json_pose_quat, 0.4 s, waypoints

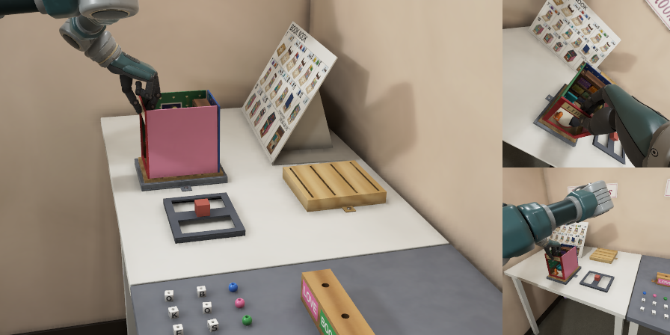R 436 97 971, 7 3 -100, 98 17 7, 0, tips 16 39 124, 25 54 125, 8 53 126, -10 43 56, -22 41 51. Base. Camera 487 -1379 1462, 12 91 -40, 99 -13 1
{"arm": {"position": [0.436, 0.097, 0.971], "rotation": [0.015, 0.643, 0.765, 0.033], "gripper": 0.000, "thumb": [0.016, 0.039, 0.124], "index": [0.025, 0.054, 0.125], "middle": [0.008, 0.053, 0.126], "ring": [-0.010, 0.043, 0.056], "little": [-0.022, 0.041, 0.051]}, "base": [0.000, 0.000, 0.000]}

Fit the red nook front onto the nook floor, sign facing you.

{"arm": {"position": [0.436, 0.096, 0.970], "gripper": 0.006, "thumb": [0.016, 0.035, 0.124], "index": [0.025, 0.059, 0.125], "middle": [0.008, 0.059, 0.126], "ring": [-0.010, 0.043, 0.055], "little": [-0.021, 0.041, 0.051]}}
